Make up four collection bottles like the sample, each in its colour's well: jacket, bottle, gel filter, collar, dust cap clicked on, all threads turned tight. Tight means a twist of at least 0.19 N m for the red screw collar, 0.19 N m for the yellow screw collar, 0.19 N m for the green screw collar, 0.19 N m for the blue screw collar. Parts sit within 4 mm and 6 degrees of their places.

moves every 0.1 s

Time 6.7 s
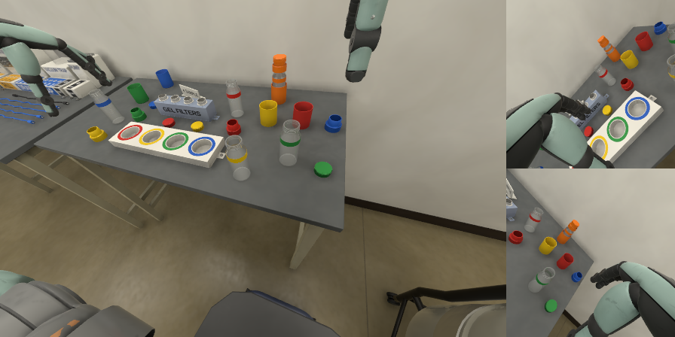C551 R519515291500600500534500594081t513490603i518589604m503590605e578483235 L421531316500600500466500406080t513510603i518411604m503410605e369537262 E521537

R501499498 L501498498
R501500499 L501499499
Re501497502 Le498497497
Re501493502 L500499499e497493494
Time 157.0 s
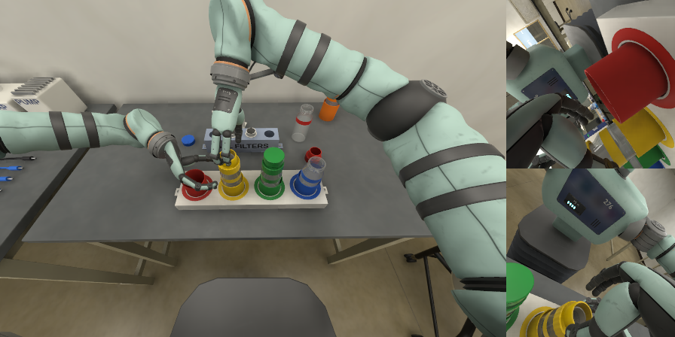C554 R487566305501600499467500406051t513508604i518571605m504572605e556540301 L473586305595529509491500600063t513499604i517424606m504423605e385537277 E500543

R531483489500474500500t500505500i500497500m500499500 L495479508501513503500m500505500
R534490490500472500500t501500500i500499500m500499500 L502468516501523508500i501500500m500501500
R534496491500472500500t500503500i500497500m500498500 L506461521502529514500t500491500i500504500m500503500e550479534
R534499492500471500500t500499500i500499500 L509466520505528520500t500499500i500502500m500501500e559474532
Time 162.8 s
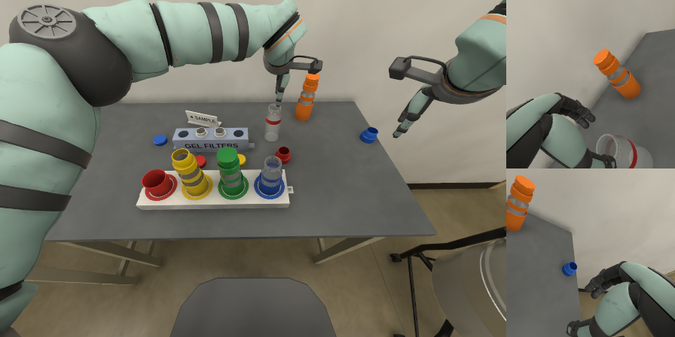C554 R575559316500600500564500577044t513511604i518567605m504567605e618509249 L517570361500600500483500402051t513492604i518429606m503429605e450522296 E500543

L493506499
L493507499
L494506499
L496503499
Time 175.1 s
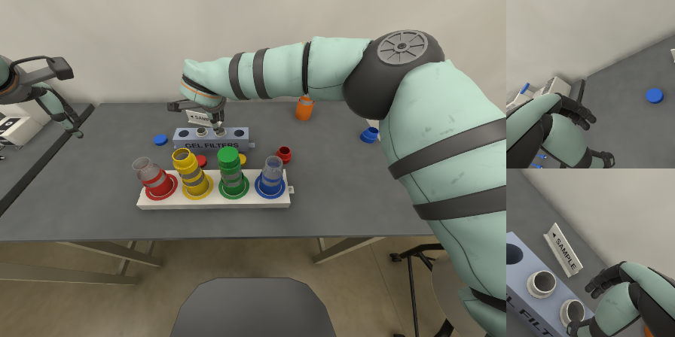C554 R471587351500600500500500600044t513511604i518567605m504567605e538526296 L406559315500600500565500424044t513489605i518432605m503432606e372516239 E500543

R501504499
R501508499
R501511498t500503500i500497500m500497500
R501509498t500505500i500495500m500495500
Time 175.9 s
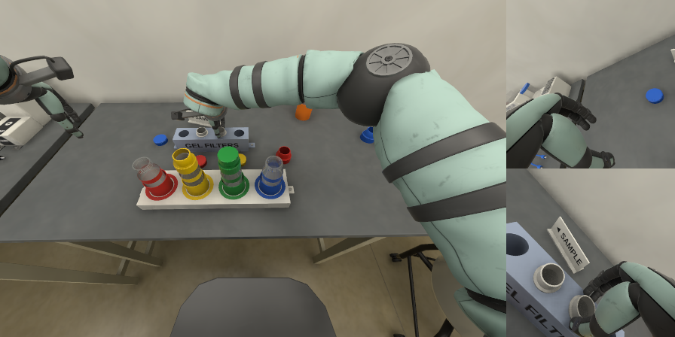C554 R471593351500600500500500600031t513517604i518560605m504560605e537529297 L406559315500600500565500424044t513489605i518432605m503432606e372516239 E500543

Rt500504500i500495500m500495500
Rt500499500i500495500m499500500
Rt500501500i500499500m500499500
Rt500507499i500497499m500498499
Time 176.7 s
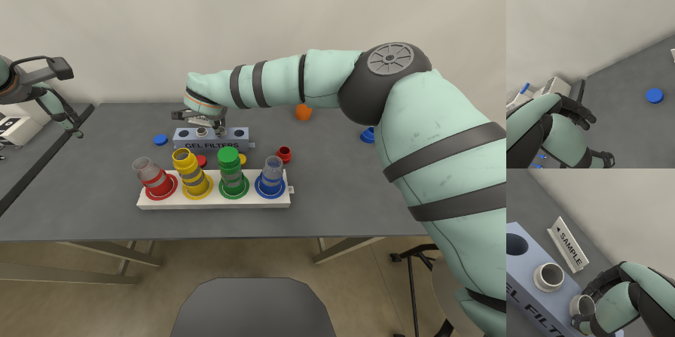C554 R471592351500600500500500600025t513520604i518557605m503558605e537529297 L406559315500600500565500424044t513489605i518432605m503432606e372516239 E500543

R501474499
R501461498t501510498i499493498m500495499
R505455495m500496499 L502498499
R509453490500501500500 L504498501
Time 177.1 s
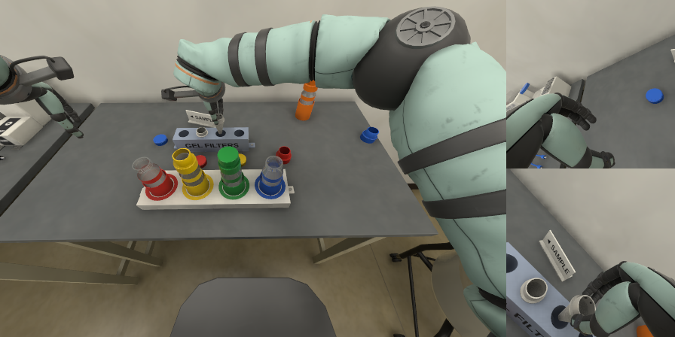C554 R471578350500600500500500600025t513520604i517556605m503557605e539520294 L406559315500600500565500424044t513489605i518432605m503432606e372516239 E500543

R517455481500502500500 L513498507
R524459473500503500500t500512498i500492499 L524499514
R529463468499504500500t500513497i500491498m501495499 L535498522
R532468465499504500500t501515496 L542499527
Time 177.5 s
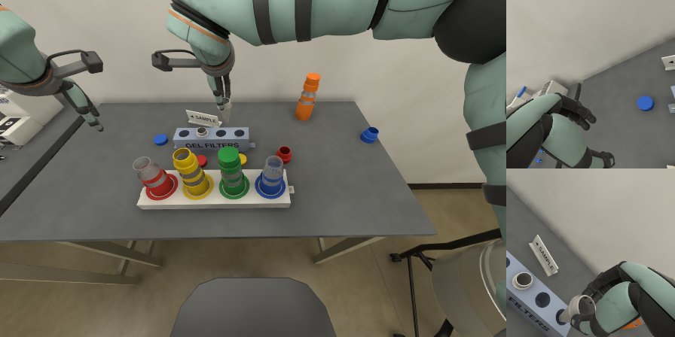C554 R480560340500600500504500600024t513520604i517556605m503557605e550506290 L415559322500600500565500424044t513489605i518432605m503432606e379509250 E500543

R534478463499505500500i500491497 L544503529
R535489460499505499500e534485488 L543509529
R536498459499505499500m500494498 L540519527
R536504459499505499500 L538528524
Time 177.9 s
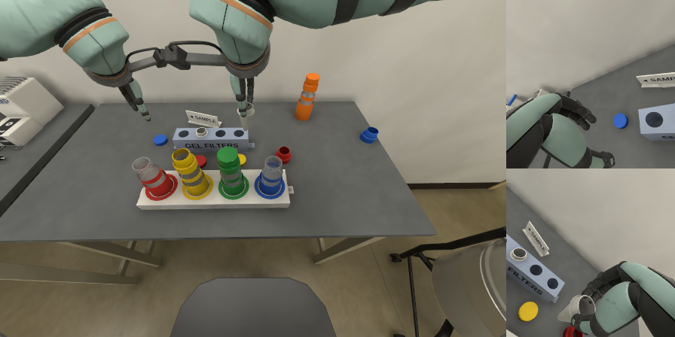C554 R495554323500600501511499599024t513520604i518556605m504557605e565497283 L433565335500600499565500424044t513489605i518432605m503432606e393505268 E500543

R535508460499504499500 L536533523
R532509464499504500500 L535534523
R522507475499503500500 L534534523
R512504486499502499500 L532532521
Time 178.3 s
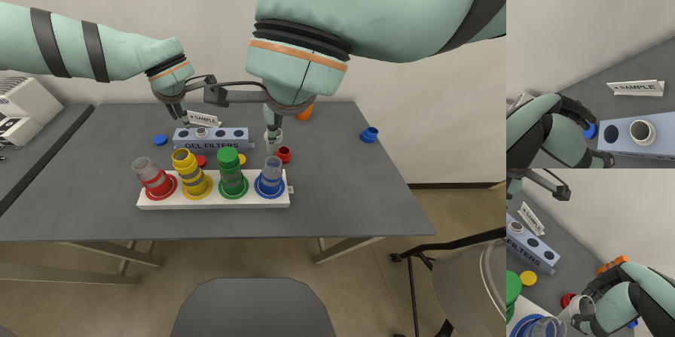C554 R508558308499600501516500599024t513520604i518556605m503557605e577495278 L449580346500600499565500424044t513489605i518432605m503432606e408511284 E500543

L522524515
L512514509
R499499498 L505504503
hold
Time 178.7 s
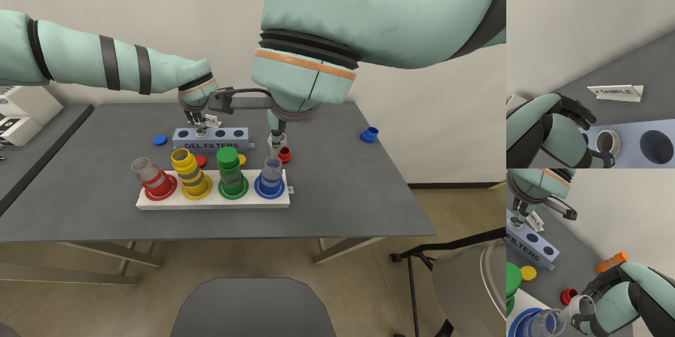C554 R509559307500600500517500599024t513520604i518556605m503557605e577495278 L456588350500600500565500424044t513489605i518432605m503432606e415516290 E500543

hold
hold
hold
hold
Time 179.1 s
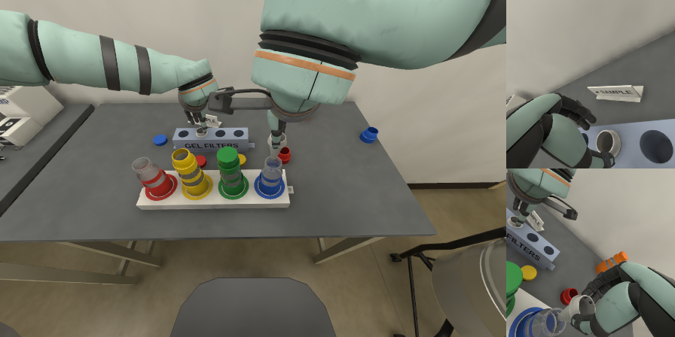C554 R509559307500600500517500599024t513520604i518556605m503557605e577495278 L456588351500600500565500424044t513489605i518432605m503432606e415516290 E500543

hold
L499499499
hold
R500499499
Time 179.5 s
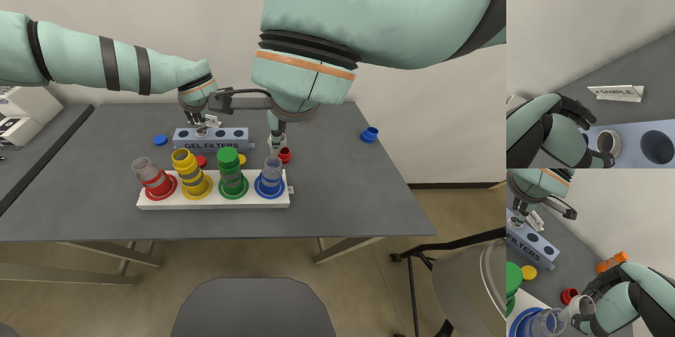C554 R509559307500600500517500599024t513520604i518556605m503557605e577495278 L456588351500600500565500424044t513489605i518432605m503432606e415516290 E500543

hold
hold
R499500498 L500500499
R499502496 L500503499
R499508496 L500507498
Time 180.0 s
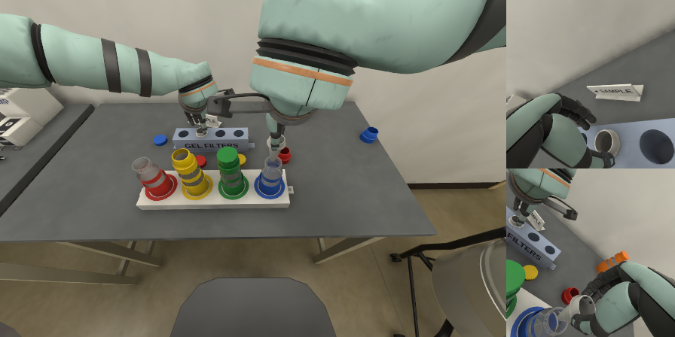C554 R509559307500600500517500599024t513520604i518556605m503557605e577495278 L456589351500600500565500424044t513489605i518432605m503432606e415517290 E500543

R499514497 L501510498t500498500i500503500m500503500
R500518498 L501508499t500495500i500505500m500505500
R500520499 L500505499i500505500m500505500
R500520499 Lt500496500i500505500m500506500
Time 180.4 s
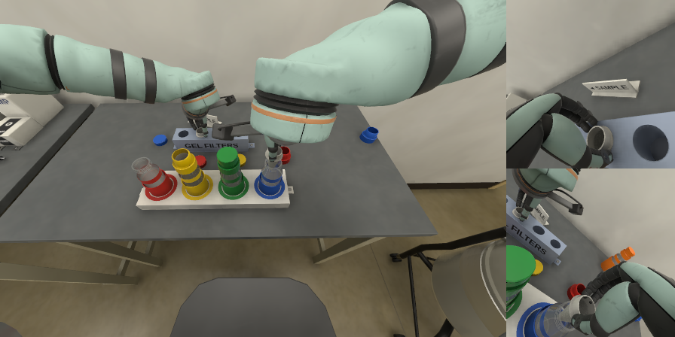C554 R508569306500600500517500599024t513520604i518556605m503557605e575498282 L456593350500600500565500424035t513485605i518437605m503437605e415519291 E500543

R500518498 Lt500496500i500506500m500506500
R501512498t502514497 Lt500496500i500505500m500506500
R501506499t502511498i499493498m500496498 Lt500496500i500506500m500506500
Rt500504499i500498499m500498499 Lt500498500i500506500m500506500
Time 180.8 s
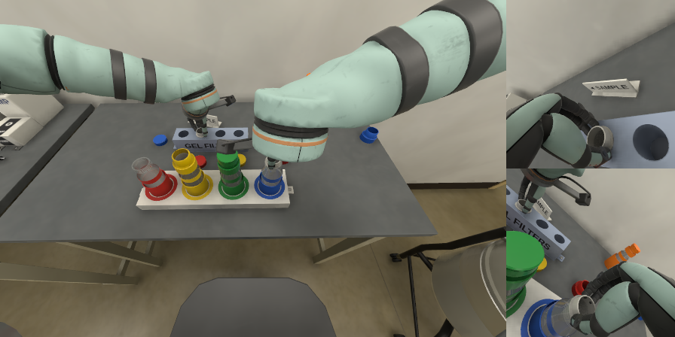C554 R508574306500600500517500599024t513519604i518556605m503557605e573501284 L456593350500600500565500424027t513482605i518443606m503443606e415519291 E500543

Rt499500500i500501500m500501500 Lt499500500i500504500m500500499
R500498499t499499500i500501500m500502501 Lt500493499i499503499m500503499
Rt500499500i500502500m500503501 Lt501487497i499506498m501504498
Rt500498500i500502500m500503500
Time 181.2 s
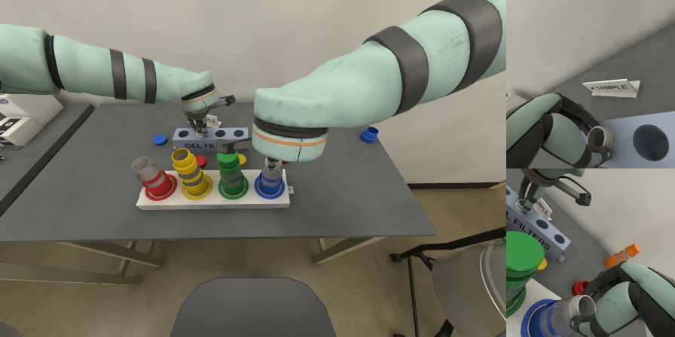C554 R508574306500600500517500599029t513518604i518558605m503559606e573501284 L456593351500600500565500424025t513481605i518444606m503443606e415519291 E500543

Rt500495500i500507500m500506500
Rt500495500i500507500m500506500 Lm500505498
Rt500497500 Lt500490498
R500498499t500501500i500501500m500501500 Li500507498
